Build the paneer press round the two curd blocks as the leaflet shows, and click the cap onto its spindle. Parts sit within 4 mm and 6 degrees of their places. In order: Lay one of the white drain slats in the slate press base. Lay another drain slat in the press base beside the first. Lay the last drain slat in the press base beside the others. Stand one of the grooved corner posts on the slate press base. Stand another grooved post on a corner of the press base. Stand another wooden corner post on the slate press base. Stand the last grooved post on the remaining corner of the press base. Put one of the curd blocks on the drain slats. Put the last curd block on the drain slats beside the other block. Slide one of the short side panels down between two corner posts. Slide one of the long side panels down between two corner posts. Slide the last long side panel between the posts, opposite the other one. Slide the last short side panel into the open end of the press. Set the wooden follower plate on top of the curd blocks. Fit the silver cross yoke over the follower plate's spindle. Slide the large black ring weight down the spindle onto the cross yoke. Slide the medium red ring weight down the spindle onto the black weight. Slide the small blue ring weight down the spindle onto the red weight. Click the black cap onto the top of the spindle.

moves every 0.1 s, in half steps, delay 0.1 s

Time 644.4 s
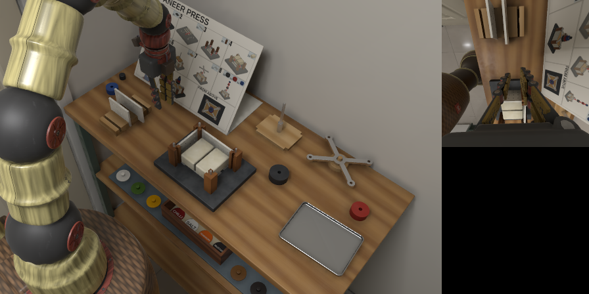C551 R461734482501600499565500576024e440595405

R407508556
R413512551
R424516543
R446518530
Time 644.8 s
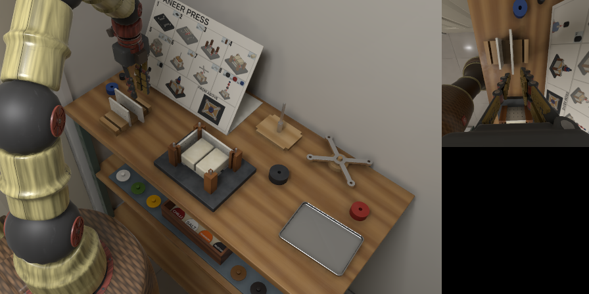C551 R442736494501600499565500576024e432599413

R469514519
R487508508
hold
hold
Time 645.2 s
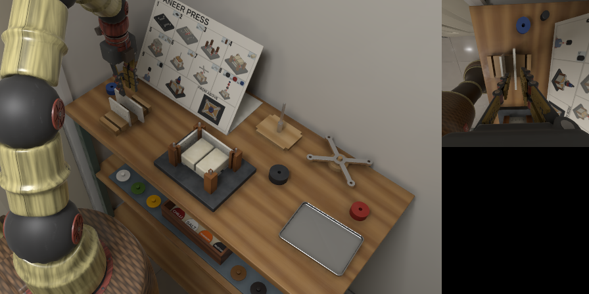C551 R434740499501600500565500576024e429603417

hold
R498516499
R497534500
R497548498
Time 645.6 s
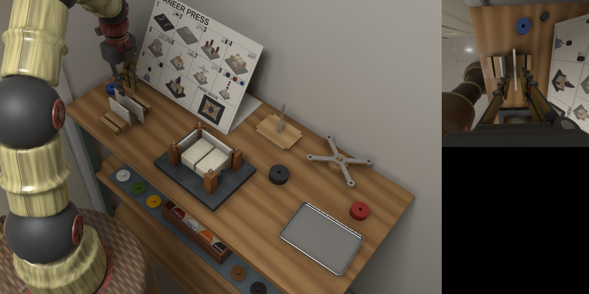C551 R433741499501600500565500576024e429604418

R498542499500500500476
R499532494
R500516497
R501504496
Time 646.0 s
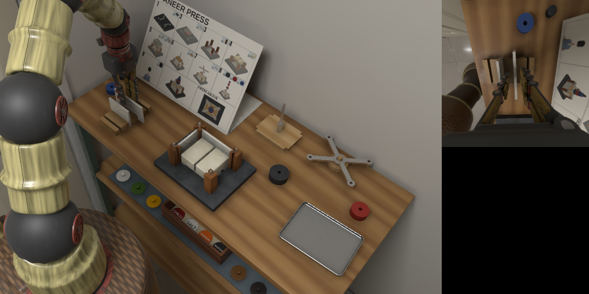C551 R433751499500600499565500576023e429609422

hold
hold
hold
hold
